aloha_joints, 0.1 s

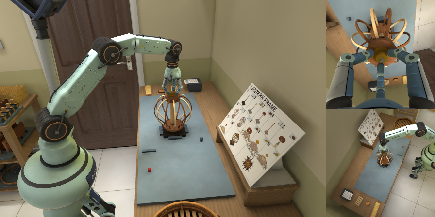R joints -31 38 62 -1 75 -103, 525 324 300, -1 3 -100, -70 71 2, 37, tips 0 -26 146, 23 13 146, -23 13 146. Torso joints 307. Base. Camera 408 -765 851, 4 85 -52, 100 -8 -5
[-0.549, 0.667, 1.085, -0.025, 1.301, -1.797, 0.26, 0.000, -0.026, 0.146, 0.023, 0.013, 0.146, -0.023, 0.013, 0.146, 0.307, 0.000, 0.000, 0.000]

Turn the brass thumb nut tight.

[-0.550, 0.677, 1.067, -0.029, 1.314, -2.274, 0.26, 0.000, -0.026, 0.147, 0.023, 0.013, 0.146, -0.023, 0.013, 0.146, 0.307, 0.000, 0.000, 0.000]
